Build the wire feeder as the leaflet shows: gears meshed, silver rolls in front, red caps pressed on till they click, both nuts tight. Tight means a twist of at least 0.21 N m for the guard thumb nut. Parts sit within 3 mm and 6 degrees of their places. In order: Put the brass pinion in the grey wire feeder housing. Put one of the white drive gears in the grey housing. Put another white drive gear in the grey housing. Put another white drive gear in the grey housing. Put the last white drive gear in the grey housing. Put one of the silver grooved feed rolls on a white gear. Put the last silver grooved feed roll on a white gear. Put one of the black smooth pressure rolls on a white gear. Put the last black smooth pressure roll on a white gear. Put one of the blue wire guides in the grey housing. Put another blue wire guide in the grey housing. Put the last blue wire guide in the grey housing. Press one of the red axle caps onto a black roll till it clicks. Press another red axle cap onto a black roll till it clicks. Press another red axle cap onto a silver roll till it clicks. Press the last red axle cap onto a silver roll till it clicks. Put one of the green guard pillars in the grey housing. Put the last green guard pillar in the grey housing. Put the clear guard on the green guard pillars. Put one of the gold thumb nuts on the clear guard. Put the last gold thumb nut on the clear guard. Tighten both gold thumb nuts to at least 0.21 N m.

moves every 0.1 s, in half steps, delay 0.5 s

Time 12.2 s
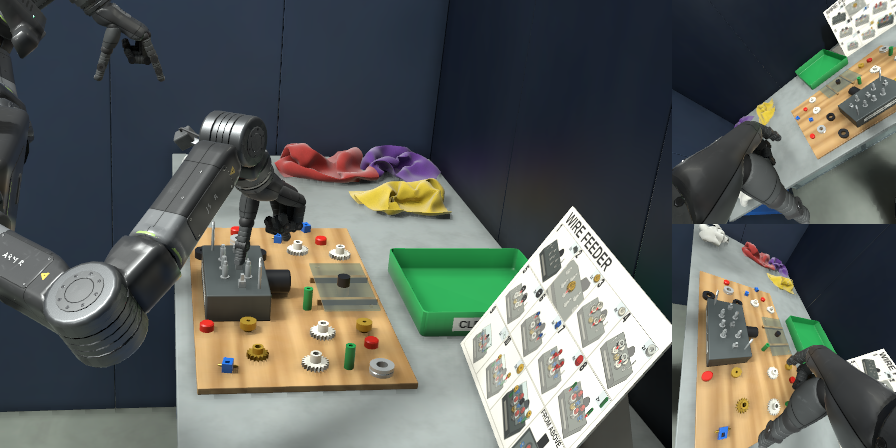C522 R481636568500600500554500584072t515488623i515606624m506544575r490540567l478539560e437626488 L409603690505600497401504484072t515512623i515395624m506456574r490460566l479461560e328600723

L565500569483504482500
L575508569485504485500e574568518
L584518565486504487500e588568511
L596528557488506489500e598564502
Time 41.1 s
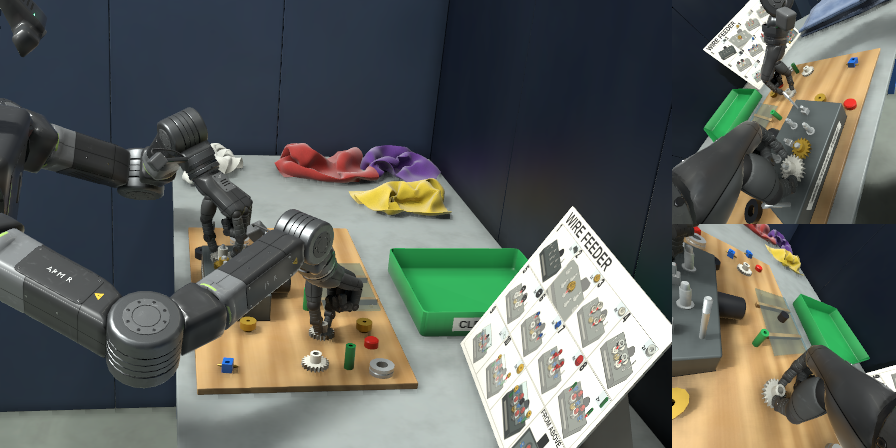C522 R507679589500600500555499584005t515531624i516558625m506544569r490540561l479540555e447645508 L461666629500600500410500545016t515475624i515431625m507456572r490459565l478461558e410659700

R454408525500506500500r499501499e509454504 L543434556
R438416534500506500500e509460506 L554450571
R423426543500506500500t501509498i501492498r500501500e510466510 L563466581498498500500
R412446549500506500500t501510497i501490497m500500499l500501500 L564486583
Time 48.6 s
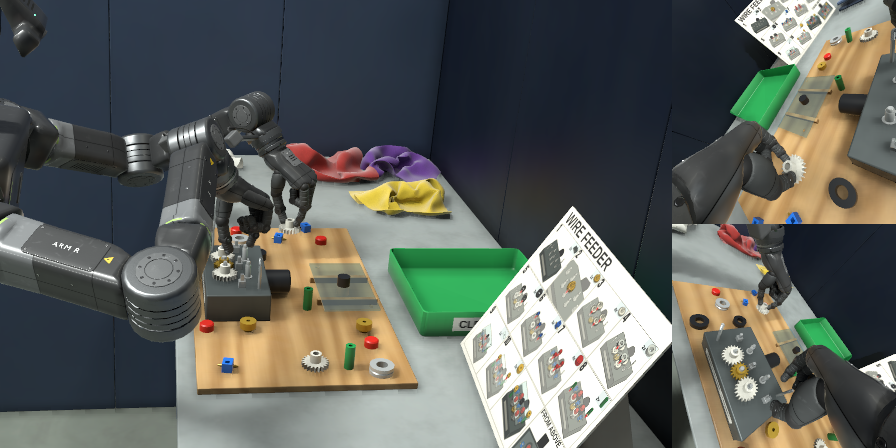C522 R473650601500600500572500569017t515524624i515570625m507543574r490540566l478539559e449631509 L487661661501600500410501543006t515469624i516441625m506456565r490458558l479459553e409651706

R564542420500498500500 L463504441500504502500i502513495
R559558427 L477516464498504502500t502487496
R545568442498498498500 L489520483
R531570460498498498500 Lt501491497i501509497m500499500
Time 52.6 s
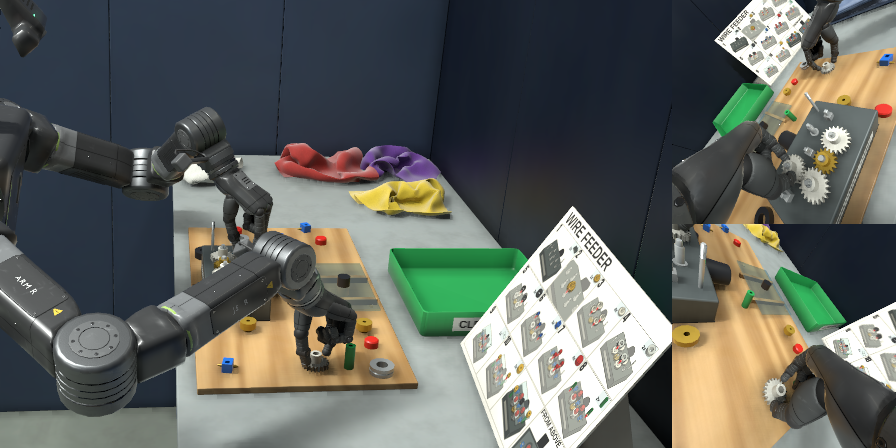C522 R504678563500600500568500573017t515524624i515570625m507543574r490540566l478539559e436644490 L471666631501600500407500537005t515468624i516440626m506456564r490457557l478458552e413658698

R498498502t500504500i500496500 Lt500502500i500498500
Rt500504500i500496500 Lt500502500i500497500
Rt500504500i500496500 Lt500503500
Rt500504500i500496500 Lt500504500i499493500m500501503r500500502l500501502
Rt500500499i500499500 Lt500503500i499495500m500502504r500503504l501503503
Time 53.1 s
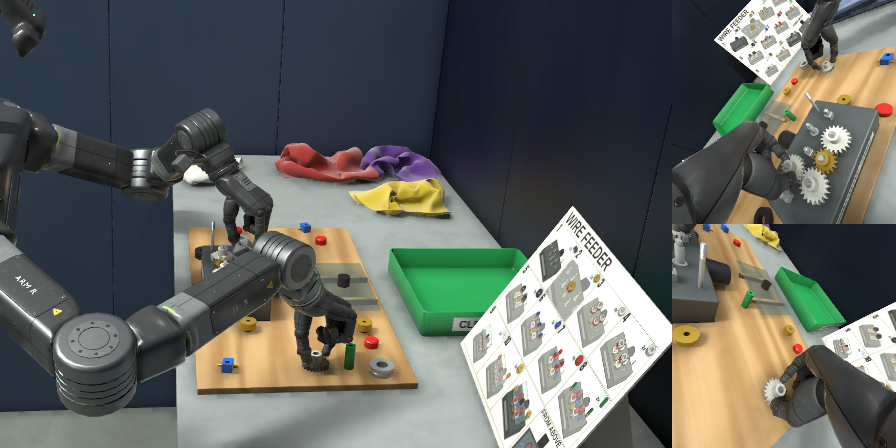C522 R504678563500600500569500573011t515528624i515567625m507543574r490540566l478539559e436644490 L471666631501600500407500536006t515469624i516440626m506456564r490457557l478458552e413658698

Rt501504499i501496499 Lm500500507r500503504l501502504
Rt501508497i501492497m500500497r500500497l501501498 Lr500501502l501502503
Rt501511497i501491497 Lm500499504r500500502l500500502
Ri501491497m500500497r500500497l501501497 Lm500500502r500500502l500500502
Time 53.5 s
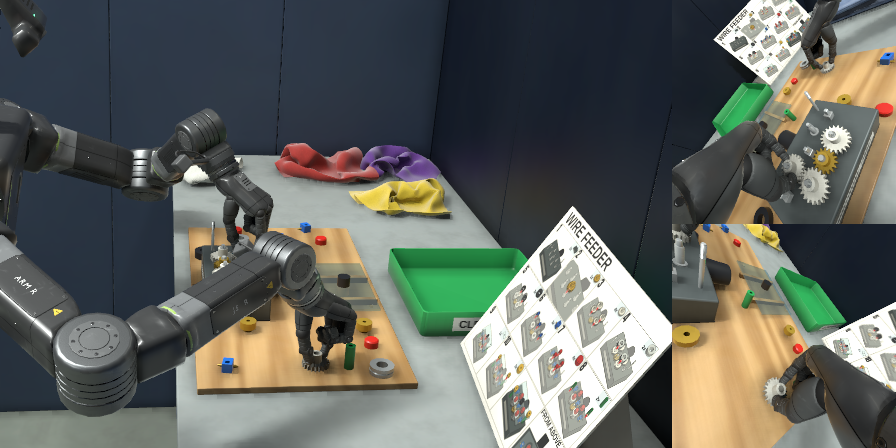C522 R504678563500600500568500573006t515532625i515563625m507543574r490540566l478539559e436644490 L471666631500600500407500536011t515472624i516437626m506456565r490457557l478458552e413658698

Rt500507498i501493498m500500497r500500497 Lm500500502r500500502l500500502
Rt500505499i501496499m500500497r500500497l500500498 Lr500500502
R498486502m500500497r500500497l500500498 L498488502r500500502l500500502
R498466502500498500500m500500497r500501498l500500498e506482501 L498470502m500500501r500500502
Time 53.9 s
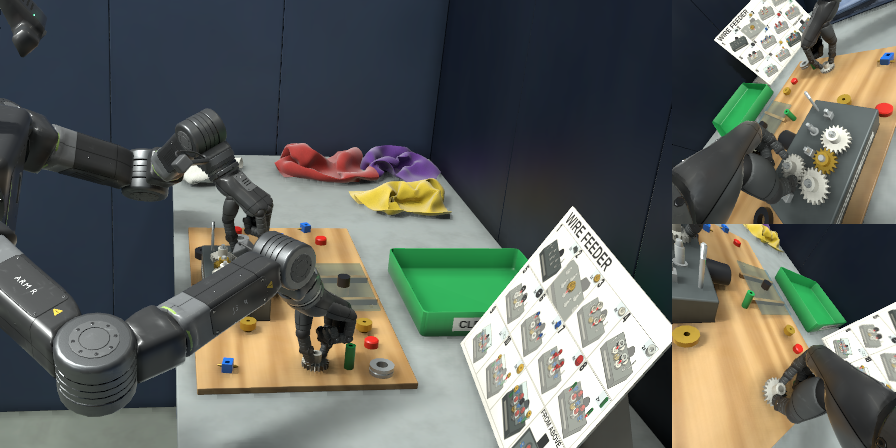C522 R504678563500600500568500573004t515533624i515561625m507543572r490540564l479540558e436644490 L471666631501600500407500536015t515474624i515432626m506456572r490460562l479461556e413658698

R497440505500496498500l500501498e510472502 L495452513500498500500t500505500i500495500
R492420510500496500500 L493442533500496500500t500510500i500490500
R482408527500496500500i500495499m500501499r499501499 L491448560500494500500t500511500i500490500
R474400544500494500500 L488460583500494500500
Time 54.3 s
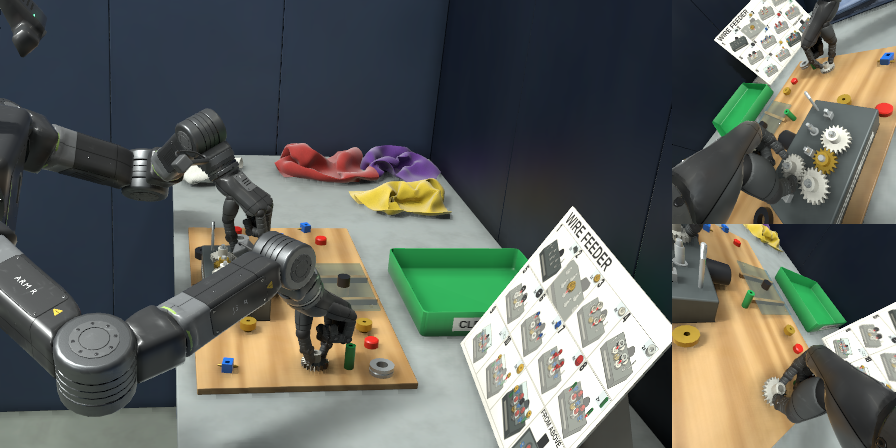C522 R504678563500600500569500573004t515534624i516561625m507543569r490540561l479540555e436644490 L471666631500600500407500536015t515474624i515432626m506457574r490460564l479461558e413658698

R465408560 L485478599500494500500
R455418574500494500500 L486492605500494500500
R447434585 L486508603500494502500
R443450592500494500500e532470550 L487522601500494502500
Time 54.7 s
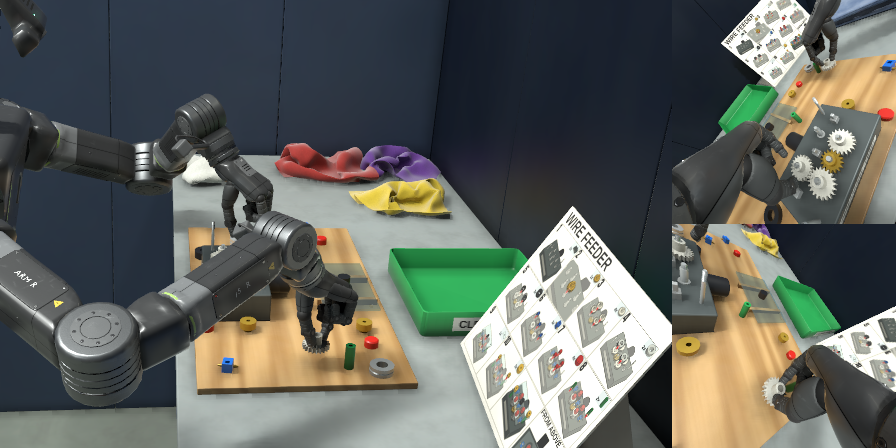C522 R503666564500600500567500574004t515534624i516562625m507543566r491541559l479541553e438638491 L470656635501600500406500535025t515481624i515425626m506457574r490460566l478461560e413652701

R441468596 L486538593500494500500
R440482598500494502500i501494498r500501499 L488554583500494500500
R440500598 L491564563500494500500
R441518596500494500500 L495566542502494500500
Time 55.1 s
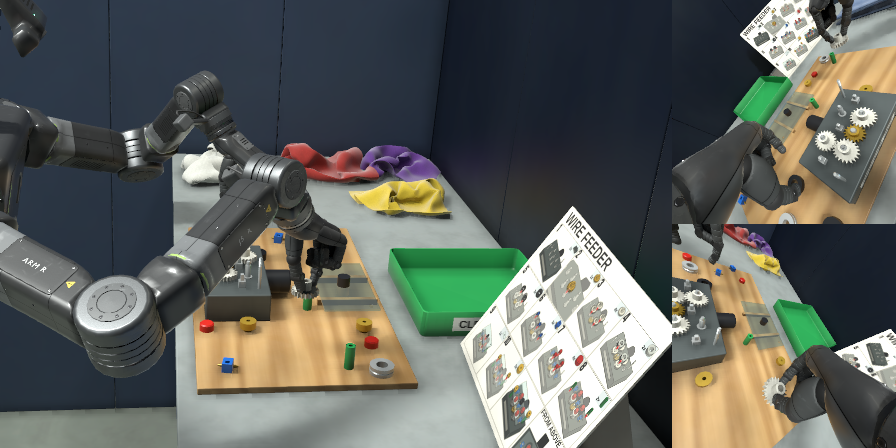C522 R496649577500600500564500577004t515534624i515562625m507544565r490541558l478541553e444631498 L467653655501600500405501531032t515486624i515421626m506457574r490460566l478461560e401651712

R448536583t501506499 L495558522502494498500
R460548561502494500500 L497546505
R474550537 L498528500500496500500
R486546516502496500500 L498512498500498500500
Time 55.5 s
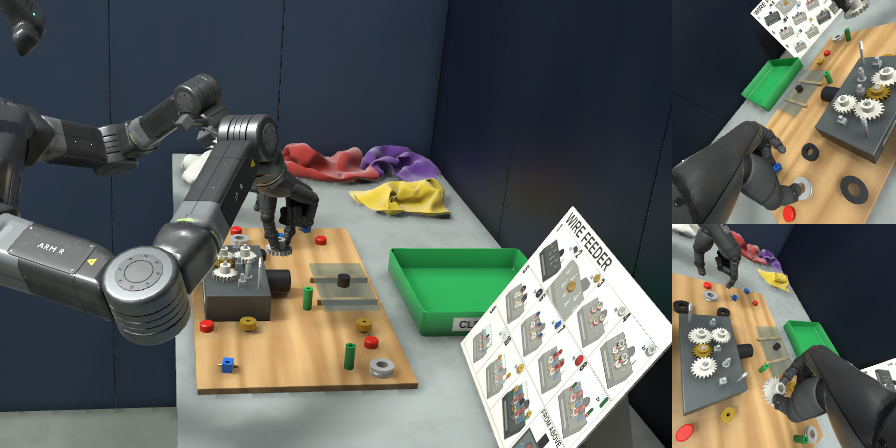C522 R484643597500600500561500579004t515534624i515562625m507544565r490542558l478541553e450628511 L465662673500600500404500527032t515486624i515421626m506457574r490460566l478461560e385654720

R495532503
R498516498 L498498498
hold
hold
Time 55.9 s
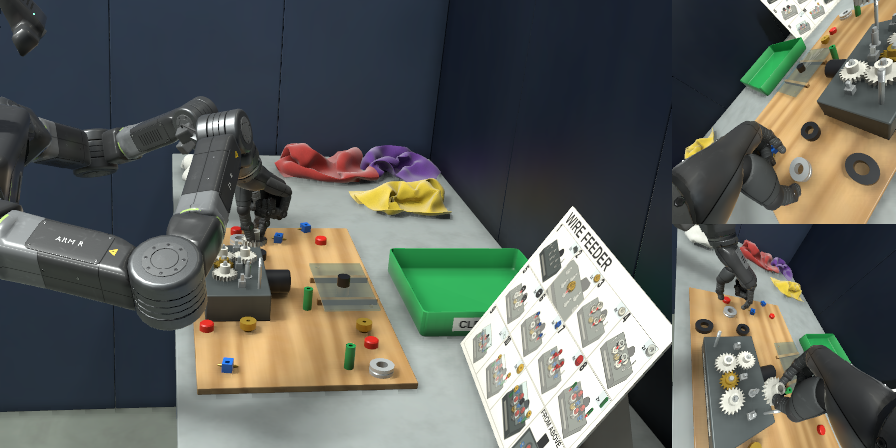C522 R474651612500600500558500581004t515534625i515561625m507544565r490542558l478541553e453632519 L464673678500600500403500523032t515486624i515421626m506457574r490460566l478461560e379657721

hold
R498498498
hold
R499498496 L499496496
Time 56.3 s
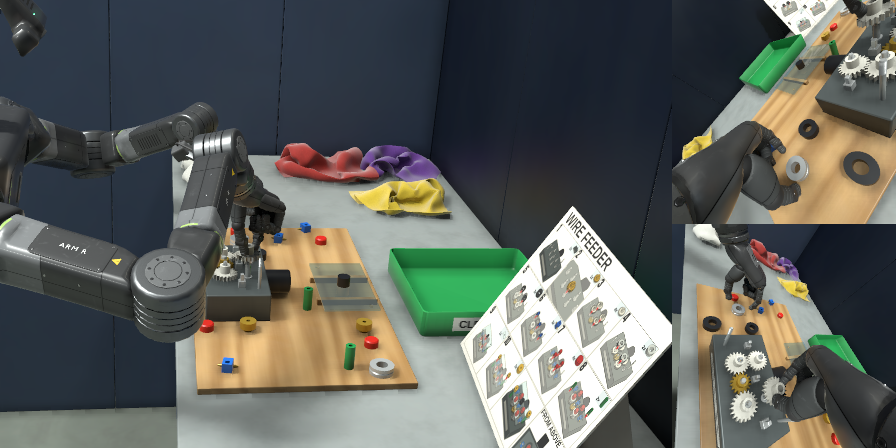C522 R473657614500600500558500582004t515534625i515562625m507544565r490542558l478541553e453635519 L464674678500600500403500523032t515486624i515421626m506457574r490460566l478461560e379657721

L499496494
R499498496
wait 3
R499498496 L498498500
R499498494 L498502498
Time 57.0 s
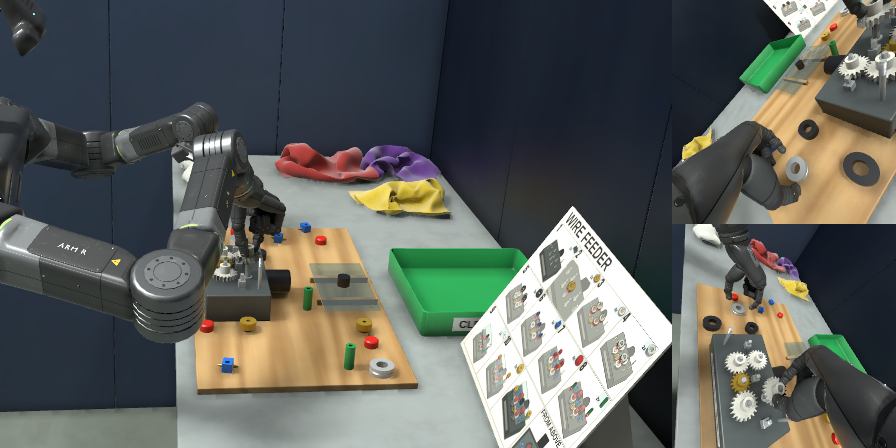C522 R473657613500600500558500582004t515534625i515562625m507544565r490542558l478541553e452635519 L464674677500600500403500523032t515486624i515421626m506457574r490460566l478461560e380657721

R499500494 L498506498
R499504496 L498508498
R499508496e499498496 L498508500
R498508498498500500500 L498508498
R498508498 L498508498
R496508499 L498508498
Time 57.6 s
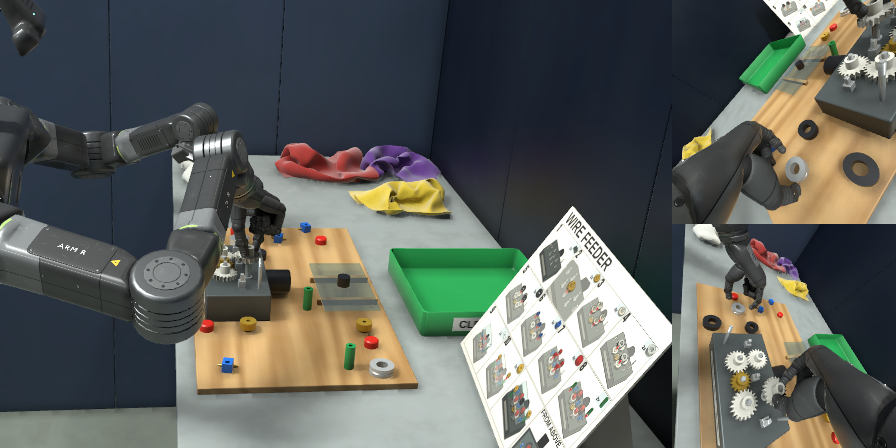C522 R474657613500600500558500582004t515534625i515562625m507544565r490542558l478541553e452635518 L464675677500600500403500523032t515486624i515421626m506457574r490460566l478461560e379657721

R498510498 L498508498
R498508498 L498506498
R498508498 L498508498
R498508498 L498508498
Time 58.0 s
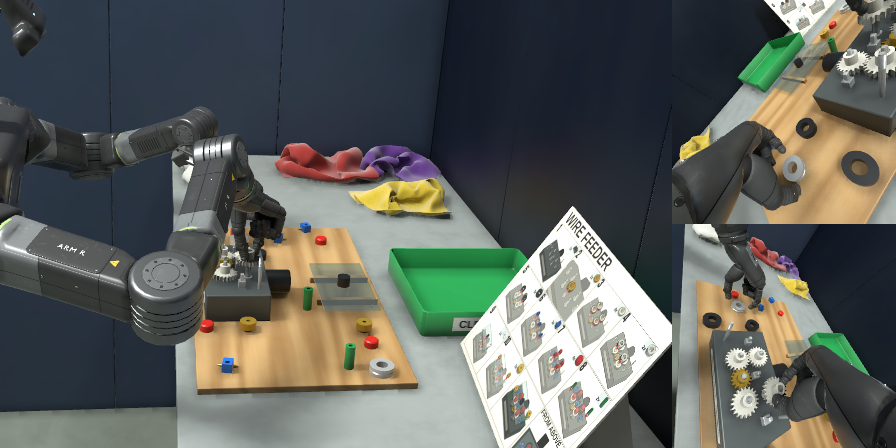C522 R474659612500600500558500582004t515534625i515562625m507544565r490542558l478541553e452635518 L464677677500600500403500523032t515486624i515421626m506457574r490460566l478461560e379658721

R498508498 L498506500
R498508498
R498510498
R498510498
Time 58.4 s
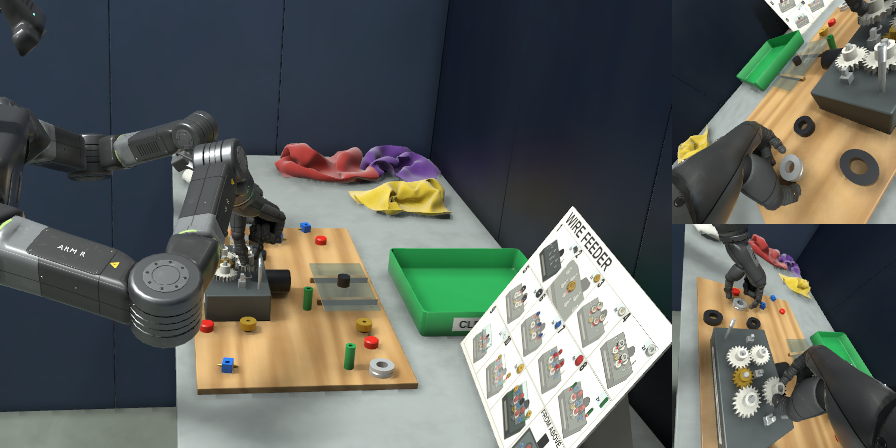C522 R474661612500600499558501582004t515534625i515562625m507544565r490542558l478541553e452636518 L464679677500600500403500523032t515486624i515421626m506457574r490460566l478461560e378659721

R498508498
R498508498
R498506498
hold
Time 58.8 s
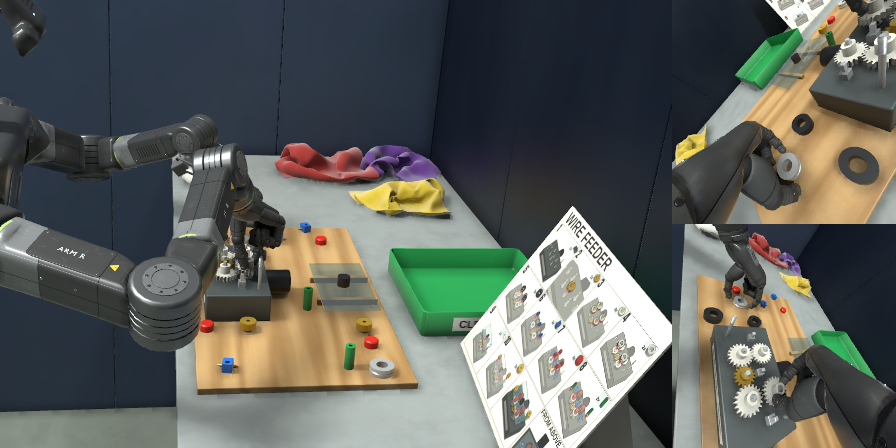C522 R474663612500600499558501582004t515534625i515562625m507544565r490542558l478541553e452638517 L464681678500600500403500523032t515486624i515421626m506457574r490460566l478461560e377659721

hold
R498500498t500503499i500497499 Lt500494500i500506500
Rt500499500i500499500
Ri500501500 Lt500494500i500506500
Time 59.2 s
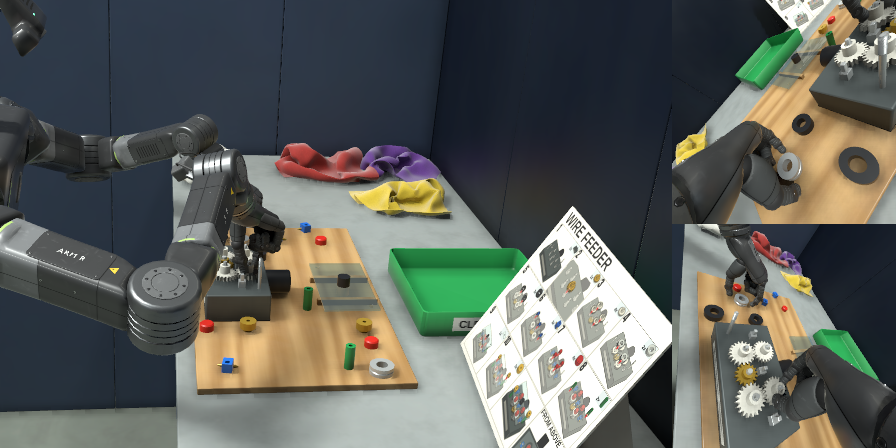C522 R474665612500600499557501582004t516534625i515562625m507544565r490542558l478541553e451639517 L464680678500600500403500523032t515486624i515421626m506457574r490460566l478461560e377659721

Rt500498500i500502500 Lt500496500i500507500
Rt500498500i500503500 Lt500496500i500507500
Rt500497500i500503500 Lt500499500i500502499
Rt500492500i500507500m500500502r500499502l500499502 Lt501494499i501508498m500500499l501500499
Rt500491500i500508501m499501504r500498503l500498503 L498498498t501487497i502514496m500500497r500500497l501499498
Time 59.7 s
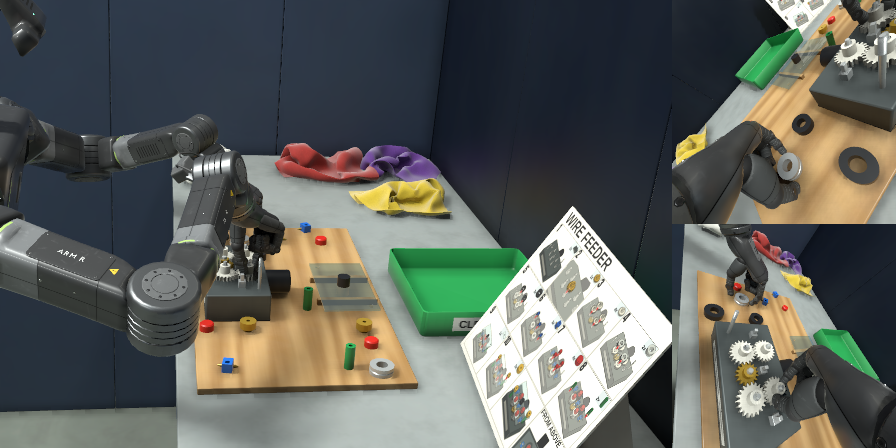C522 R474666612500600500557500582005t515533625i515562625m507544565r490542558l478541553e451639517 L464680677500600500403500523025t515481624i515426626m506457574r490460566l478461560e377659721

Rt500495500m499501504r500497504l500499502 Lt501482496i502518495l501500497
Rt500499500i499504501m500500505r500498503l500500502 Lm500500497r500500497l501500497
Rt500501500i500498500m500499504r500500502l501500502 Lt501482496i502518495m500500497r500500497l501500497
Ri500496500m500499504r500500502 Lm500500497r500500497
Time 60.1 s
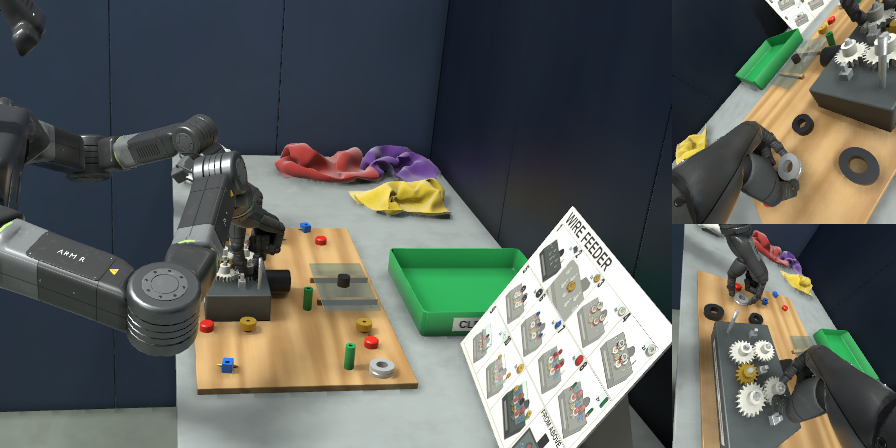C522 R474666612500600499558501582008t515531624i516565625m507544565r490542558l478541553e451639517 L464680677500600500403500523022t515480625i515429626m506457574r490460566l478461560e377659721

Rt500501500m500500502r500500502l500500502 Lm500500497r500500497l500500498
Rm500500502r500500502l500500502 Lm500500497r500500497l500500498
R498486498 L498486498
R498466498500502498500r500501501 L498466498500502500500m500500497r500499497l500499498
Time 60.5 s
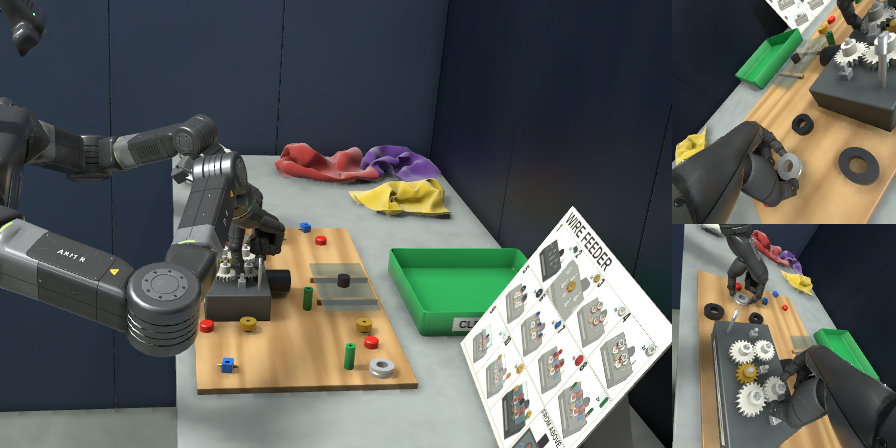C522 R474666612500600499558501582019t515525624i515572626m506545571r490539562l478540556e451639517 L464681677500600500403500523020t515478624i515431625m506457571r490460563l479461556e377659721

R508446490500504498500t499495500i499505500r500501501 L498440491500504500500
R524434472500508500500t499489500i499511500l501499501 L497420485500506500500
R547436453502510500500 L496408471500508500500i503517496m500499498r499499499l500499499
R565446434502510500500t500493500 L494402452500508500500
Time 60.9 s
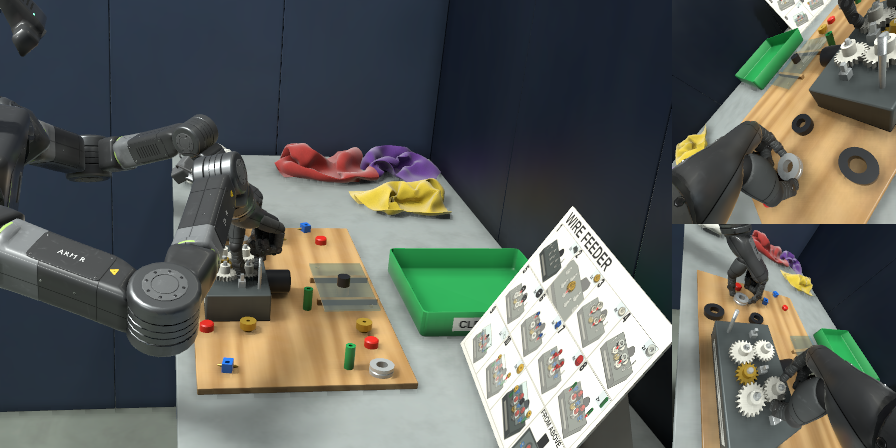C522 R474666612500600499558501582016t515526624i516568626m506544574r490539565l478540558e451639517 L464680677500600500403500523020t515478624i515431625m507456567r490460559l479461554e378659721

R577462425500510500500 L493408429500506500500
R583474419500510500500 L490422412500506500500m500499499r500498499l500499499
R585486420500510500500e488490469 L489442399500506500500
R583494418500510500500e489492473 L488460391500508500500
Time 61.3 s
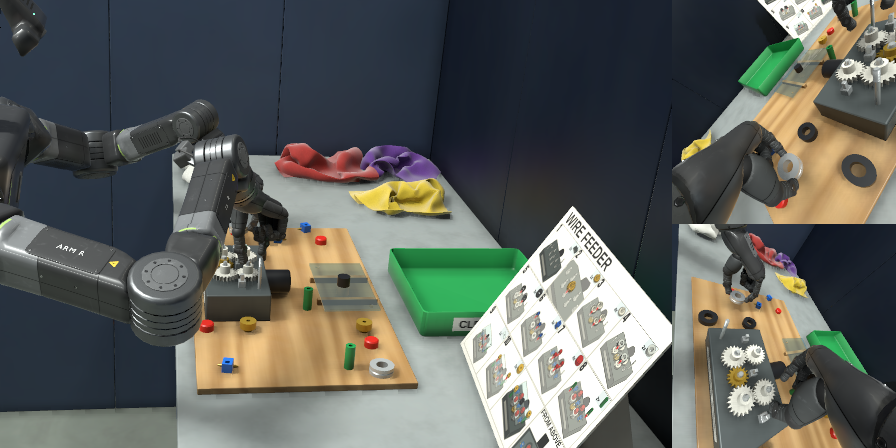C522 R477655609500600500561500580026t515519625i515575626m506544575r490540566l479539559e452633515 L464668676500600500403500526020t515478624i515431625m507456564r490459557l479460552e384655720

R583504418500510498500e490498479 L488480385500508500500e570474451
R582512421500510498500e493504486 L487500387500506500500e558472457
R582522421498510498500e496506491 L488522401500506500500e544492458
R579532425498510500500 L490540424500508502500
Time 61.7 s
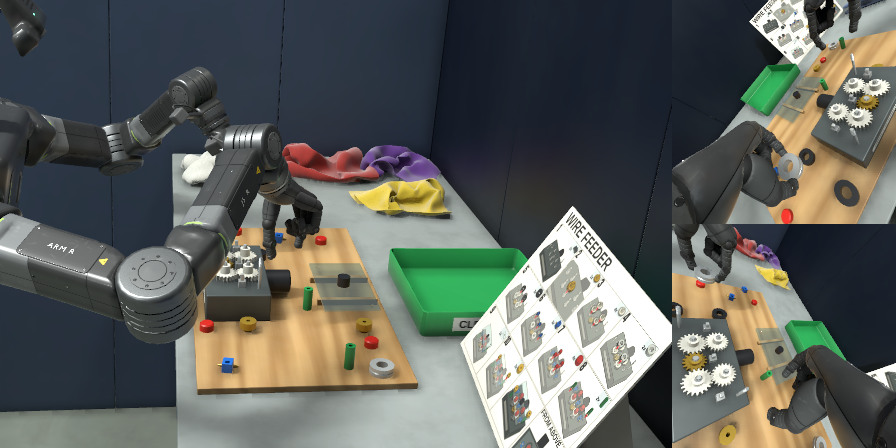C522 R493648595500600500566500575032t515514625i515579626m506544575r490540566l479539560e450630509 L463651661501600500405501530020t515478624i516431626m507455563r490457556l478458551e400650714

R575544428500510500500 L492546451
R567560437500510498500 L495544476498506500500
R554570448498510498500 L496532491
R536570465498512498500
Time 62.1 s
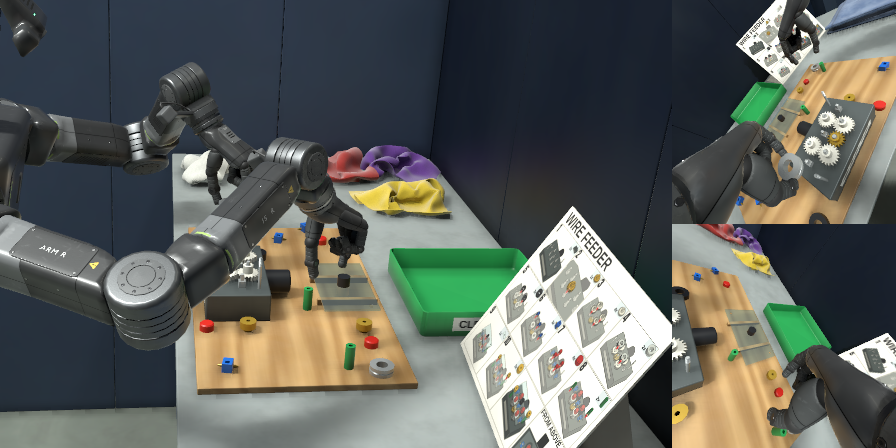C522 R511650579500600500571500570032t515514625i515579626m506544575r490540566l479539560e448630505 L461649638500600500406500535021t515478624i516431626m507455562r490457556l478458550e413646704

R518562483500510498500
R506552493500508498500 L498498502
R500536498
hold
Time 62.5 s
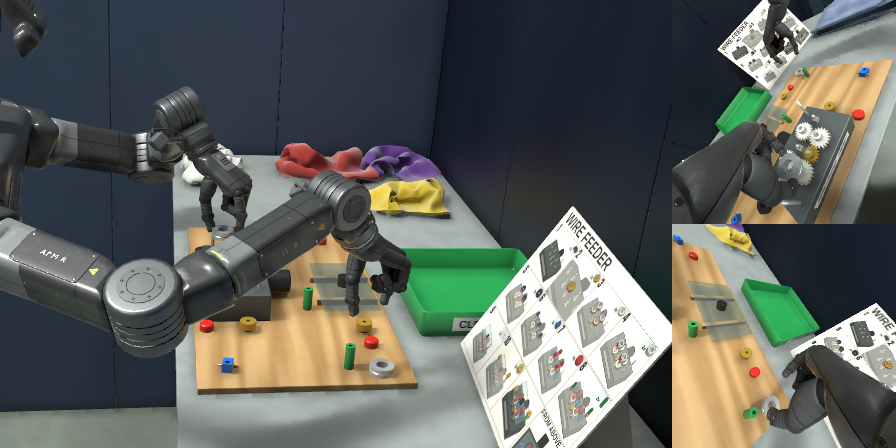C522 R527661564500600500576500565032t515514625i515579626m506544575r490540566l479539560e448634506 L460658629500600500408500539021t515478624i516431626m507455562r490457556l478458550e413651701

hold
hold
Lt503482496
hold
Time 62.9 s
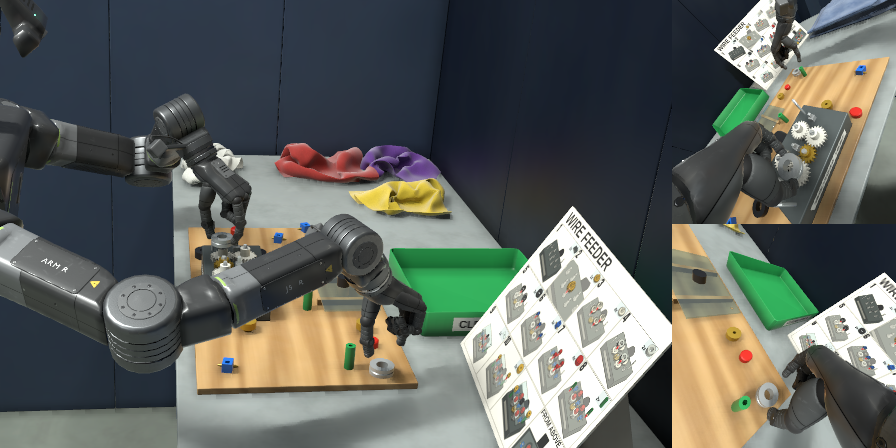C522 R531673561500600500580500560032t515514625i515579626m506544575r490540566l479539560e447639505 L460659629500600500408500539021t515478624i516431626m507455562r490457556l478458550e413652701

hold
L500498502
R497496503 L499498504
hold
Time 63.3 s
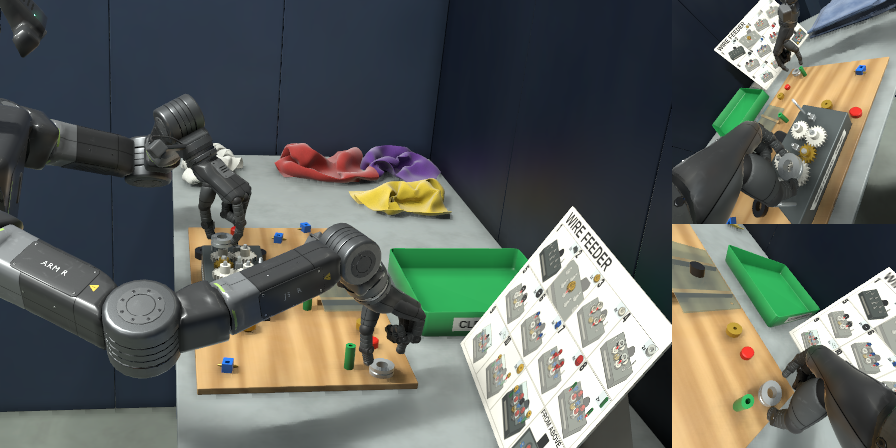C522 R531674561500600500580500560032t515514625i515579626m506544575r490540566l479539560e447640505 L460660629500600500408500539021t515478624i516431626m507455562r490457556l478458550e413652701

hold
hold
L496498501500500498500
R496502501 L493498503502500490500
